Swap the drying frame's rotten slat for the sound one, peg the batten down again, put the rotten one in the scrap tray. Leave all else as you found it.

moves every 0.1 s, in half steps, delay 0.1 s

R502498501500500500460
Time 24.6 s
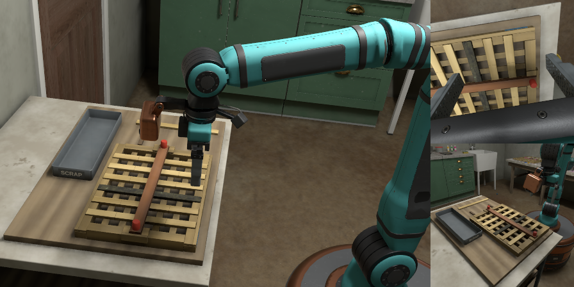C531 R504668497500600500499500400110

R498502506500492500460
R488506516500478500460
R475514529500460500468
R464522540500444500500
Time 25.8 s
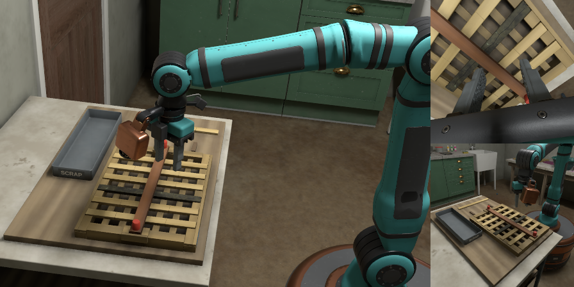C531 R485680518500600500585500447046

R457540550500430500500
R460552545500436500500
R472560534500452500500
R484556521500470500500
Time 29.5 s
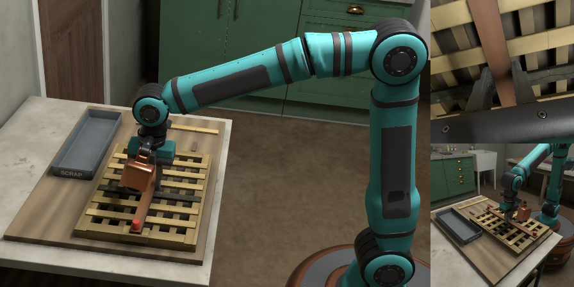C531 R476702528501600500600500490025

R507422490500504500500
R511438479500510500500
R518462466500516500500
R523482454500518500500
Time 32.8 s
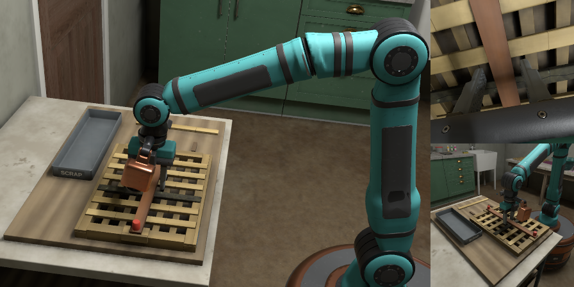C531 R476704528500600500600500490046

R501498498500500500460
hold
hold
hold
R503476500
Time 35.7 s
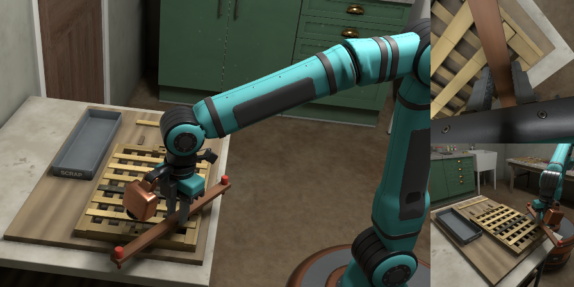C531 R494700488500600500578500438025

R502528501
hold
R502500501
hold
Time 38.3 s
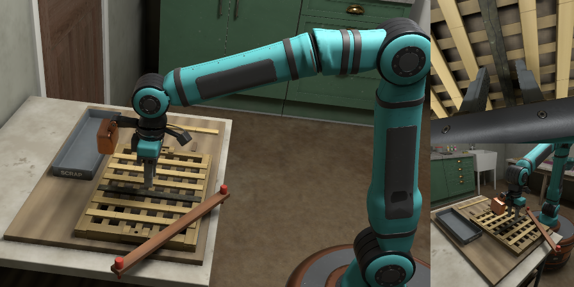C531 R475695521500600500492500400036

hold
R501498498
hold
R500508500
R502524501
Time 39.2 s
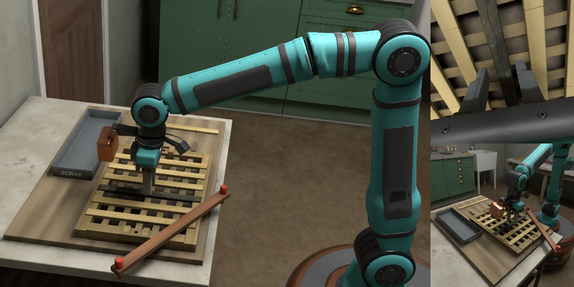C531 R475703521500600500490500400036

R500514500
hold
hold
R503498500500500500464
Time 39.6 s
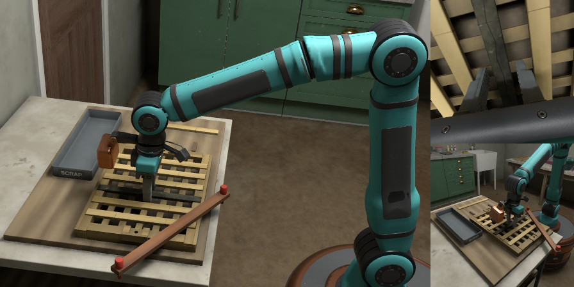C531 R475706521500600500491500400036

hold
hold
hold
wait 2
R502476501
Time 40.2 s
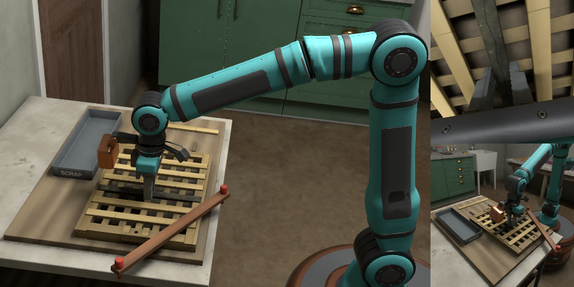C531 R475706521500600500491500400021

R502454504
R504436521
R509438545
R513458578
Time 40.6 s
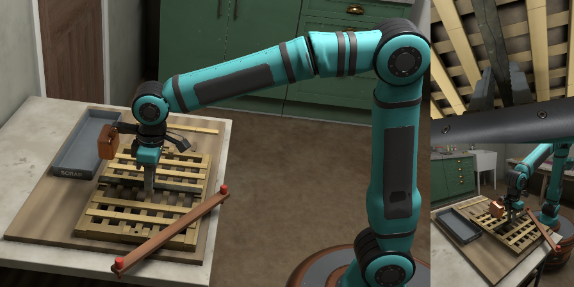C531 R476698525500600500491500400021

R515478605
R519492620
R520496624
R522498623
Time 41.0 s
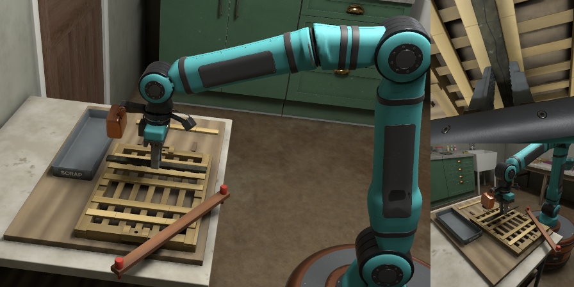C531 R479695545500600499490499400021

R520498621
R519498623
R519498623
R520498624
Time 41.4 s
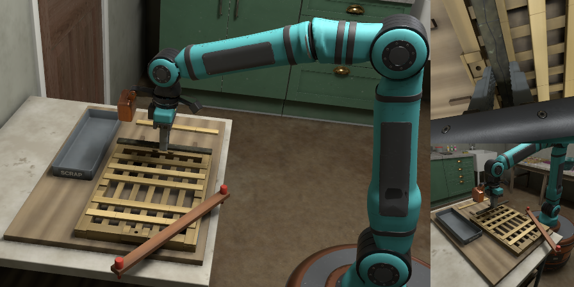C531 R482695564500600499490499400021

R520504619
R517522606
R514544587
R509560555
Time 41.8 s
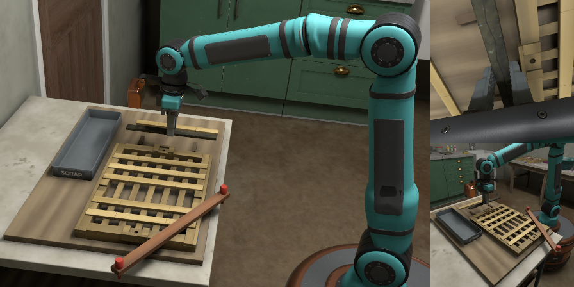C531 R485699587500600499490499400021

R506566525
R504550505
R503528500
R501508498
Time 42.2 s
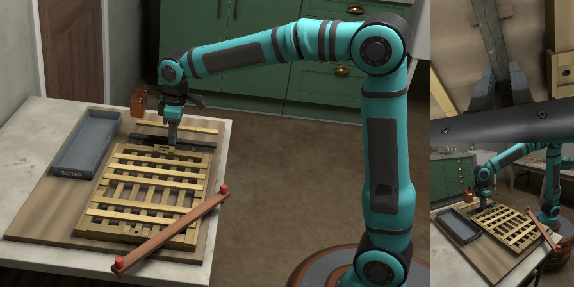C531 R486708590500600500491500400021

hold
hold
R501500498500500500514
hold
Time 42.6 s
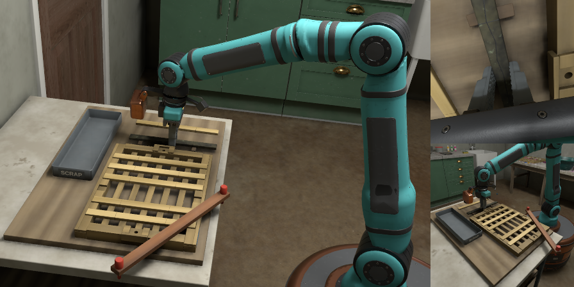C531 R486709590500600500491500400033

hold
hold
R501492498
R501476498
R502456501
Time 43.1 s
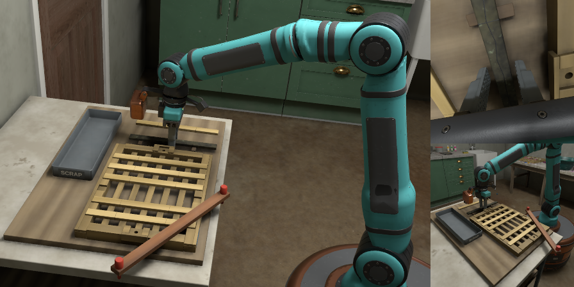C531 R485708590500600500491500400035

R506436515
R510428533500500500507
R518442562
R521466587
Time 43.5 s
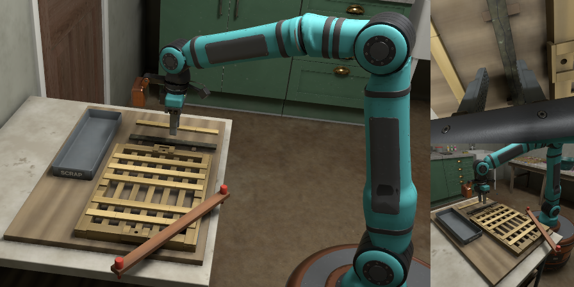C531 R487697596500600500491500400042

R526490604500502500500
R526504601
R520518576
R513526548
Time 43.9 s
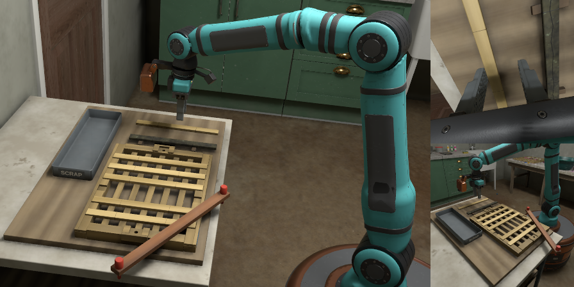C531 R491697613499600499490499401042

R506520522
hold
hold
hold
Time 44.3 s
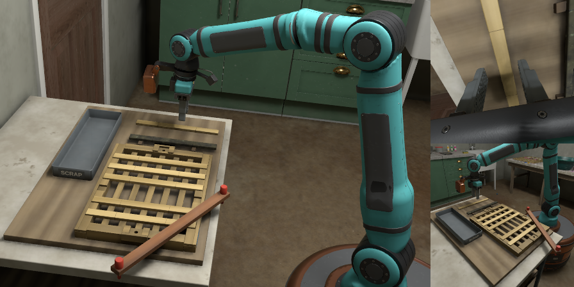C531 R492700616500600500490500401042

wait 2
R505518496
R506540495500502500500
R506552495
R504548498
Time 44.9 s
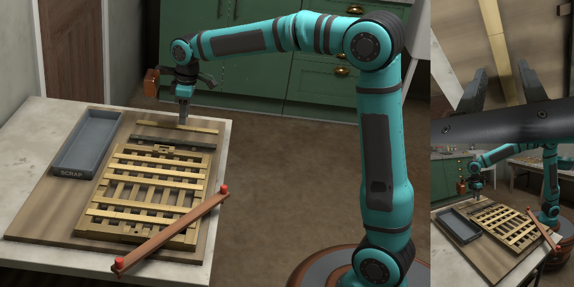C531 R492706616500600499489499401042

R503534500
R503522500
hold
hold
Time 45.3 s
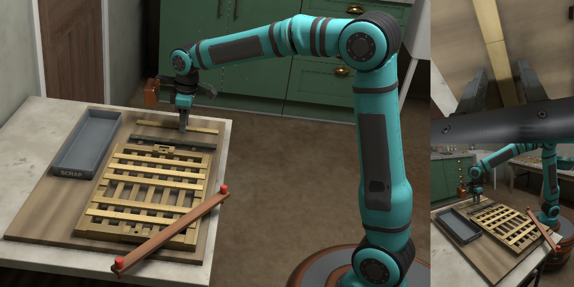C531 R492712616500600499489499401042

hold
R501498498500500500460
R501498498500500500460
R501496498502500501464
hold
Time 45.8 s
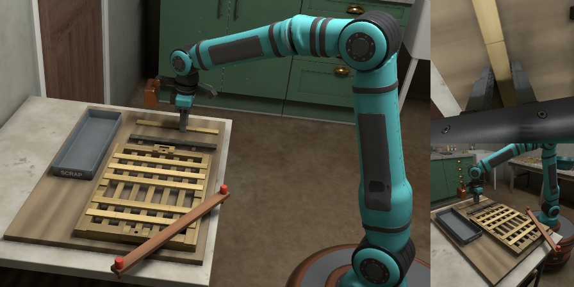C531 R492712616500600499489499401021

hold
R501498498500500500500
hold
hold
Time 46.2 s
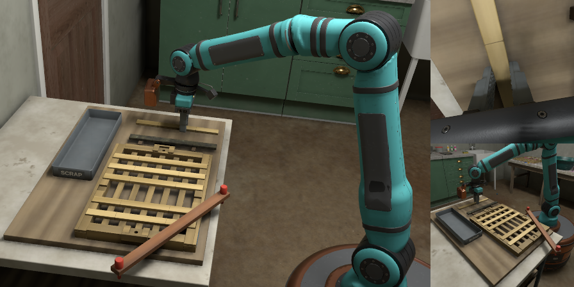C531 R492712616500600500489500401021

R501474498
R501448496
R501418483
R498410463
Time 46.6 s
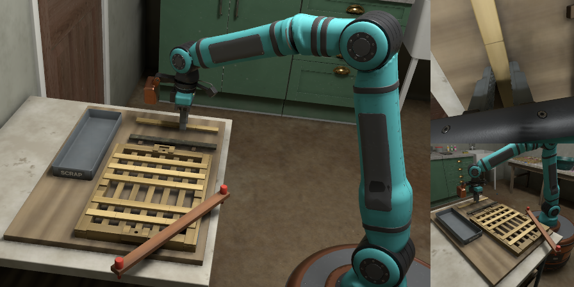C531 R492706616500600500489500401021

R493428434
R489458406
R488484385
R485494375
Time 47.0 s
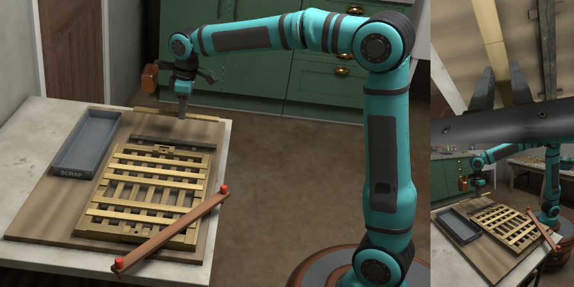C531 R491695603500600500489500401021

R485494372500502500500
R488498372
R488496372
R488498372
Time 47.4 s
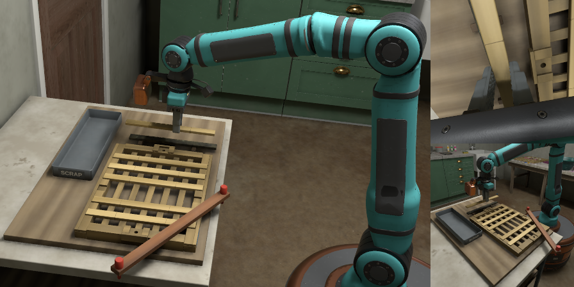C531 R488695581500600501488501401021

R485498372
R486496373
R486498373
R486498373
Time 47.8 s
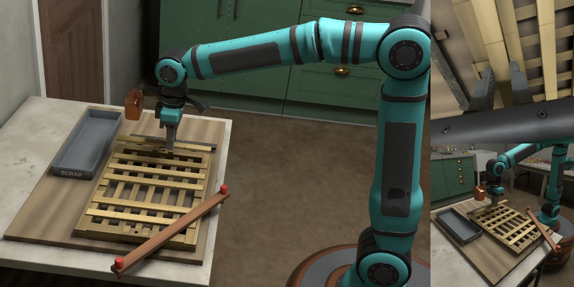C531 R485695558500600501488501401021

R485498372
R486498373497502500500
R485504378
R488514387
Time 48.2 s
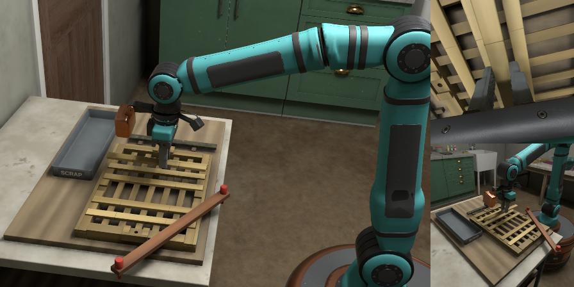C531 R482695535500600501488501401021

R491530417
R495538451
R499530482
hold
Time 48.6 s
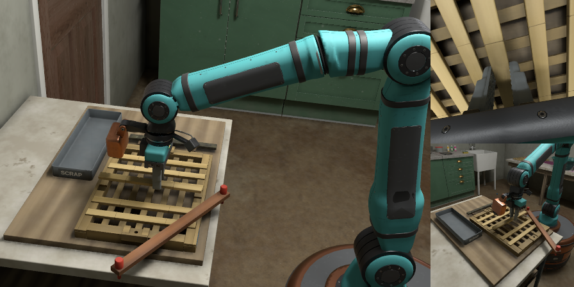C531 R481700522500600500487500401021

R501500498
hold
hold
R502502501502496501500
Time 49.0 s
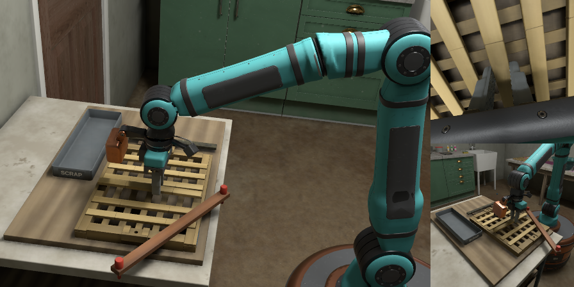C531 R480702521500600500487500401021

R502508501502492501500
R502508501
R502508501
R503508500
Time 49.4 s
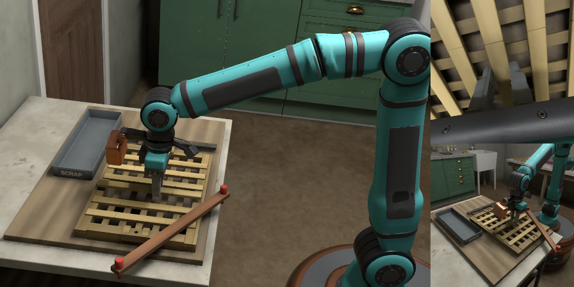C531 R480703521500600500491500400021

R503510500
R503510500
R502510501
R502508501
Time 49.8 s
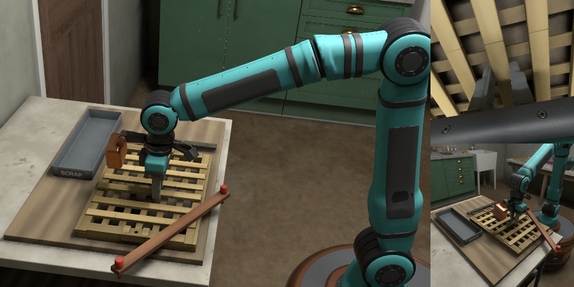C531 R480705521499600500491500400021

R503508500
R503506500500500497500
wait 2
R500504500
R498502499
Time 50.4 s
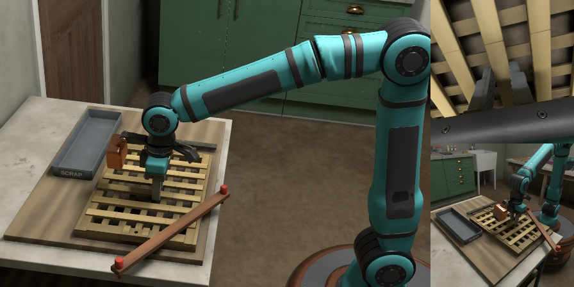C531 R480706521498600500491500400021

R500502497
R502502497
R506502499
R507502500
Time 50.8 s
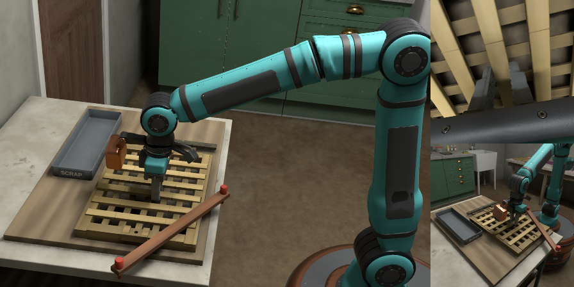C531 R480706521499600500491500400021

R505502504
R502502504
hold
R498502499
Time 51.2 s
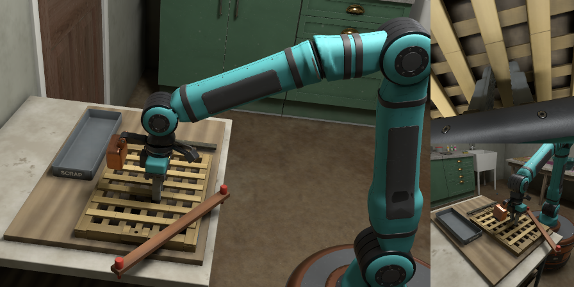C531 R481706521500600500491500400021

hold
R501498498
R503500500
hold
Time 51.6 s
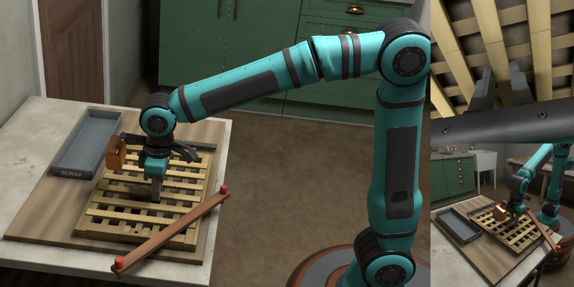C531 R480706521500600500491500400021

hold
hold
R500500500500500503514
hold
hold
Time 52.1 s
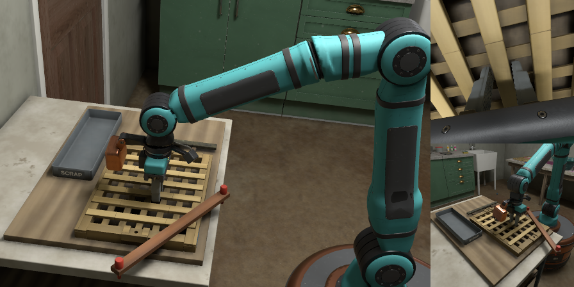C531 R480707521500600500491500400035

R503498500
R503486500
R503464500
R504434495500496500500
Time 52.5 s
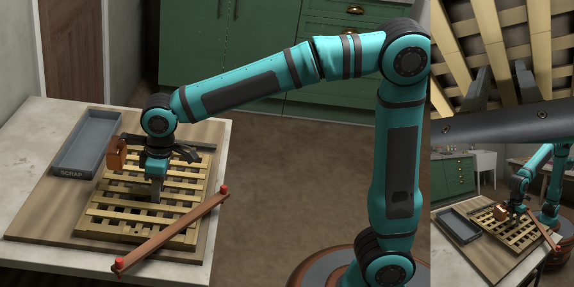C531 R480705521500600500491500400035

R507412488500488500500
R513414470500474500511
R522438451500458500500
R530466435500444500500
